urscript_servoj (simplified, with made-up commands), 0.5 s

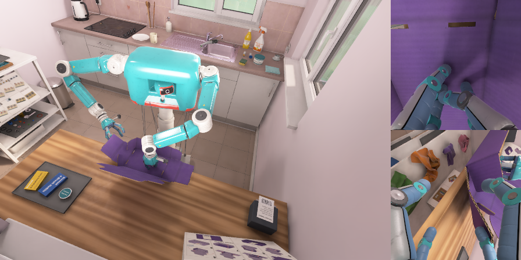R joints 9 83 -64 129 86 8 4, 288 -247 904, 49 72 -49, 78 -11 62, 86, tips 0 -50 123, 50 0 123, 0 49 123, -50 0 123. L joints 78 16 -88 70 86 -72 -78, 455 15 883, -5 -1 -100, 84 55 -4, 0, tips 0 -21 110, 18 0 130, 0 -26 131, -18 0 131. Torso joints 533. Base. Camera 1042 236 1840, -69 0 -72, -10 99 10
right: servoj([0.1533, 1.4513, -1.1224, 2.2470, 1.5090, 0.1333, 0.0665])
right: rq_move(81)
right: set_thumb([0.000, -0.050, 0.123])
right: set_index([0.050, 0.000, 0.123])
right: set_middle([0.000, 0.049, 0.123])
right: set_ring([-0.050, 0.000, 0.123])
left: servoj([1.3530, 0.2764, -1.5326, 1.2134, 1.4963, -1.2608, -1.3588])
left: rq_move(255)
left: set_thumb([0.000, -0.021, 0.110])
left: set_index([0.018, 0.000, 0.130])
left: set_middle([0.000, -0.026, 0.131])
left: set_ring([-0.018, 0.000, 0.131])
set_torso([0.533])
set_base([0.000, 0.000, 0.0000])

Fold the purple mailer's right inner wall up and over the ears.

right: servoj([0.7753, 1.5395, -1.6643, 2.3719, 2.3846, 0.1690, -0.6419])
right: rq_move(76)
right: set_index([0.051, 0.000, 0.123])
right: set_middle([0.000, 0.052, 0.122])
left: servoj([1.3349, 0.2551, -1.5470, 1.1734, 1.5017, -1.2674, -1.3790])
left: set_thumb([0.000, -0.023, 0.109])
left: set_middle([0.000, -0.022, 0.130])
left: set_ring([-0.022, 0.000, 0.132])
set_base([0.000, 0.000, -0.0004])
